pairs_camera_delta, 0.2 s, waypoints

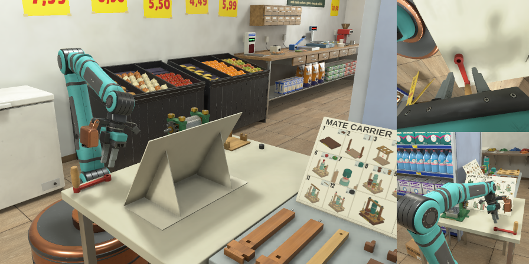R -336 111 1269, -24 96 12, 71 26 -65, 42. Base. Camera 1401, 0 -95 -31

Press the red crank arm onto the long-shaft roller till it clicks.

position x=-24 y=+15 z=-8 rotation rx=-8.9 ry=-3.4 rz=+4.9 | base forward=+0 left=+0 turn_left=+0.0
